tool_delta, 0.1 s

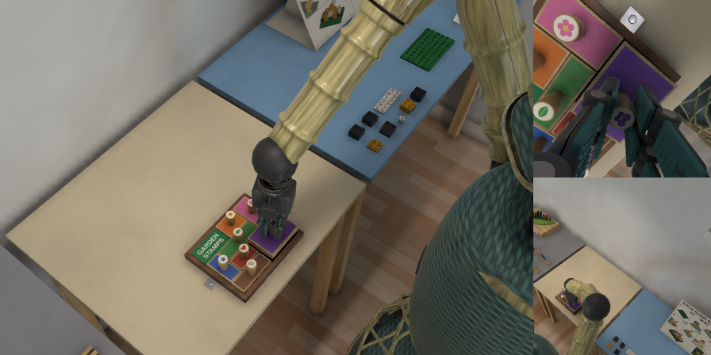R 19 1088 649, 0 100 -1, 97 0 -26, 18. Camera 1170, 0 81 58, 100 0 0

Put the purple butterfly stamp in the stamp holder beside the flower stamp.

R501500503500500500491
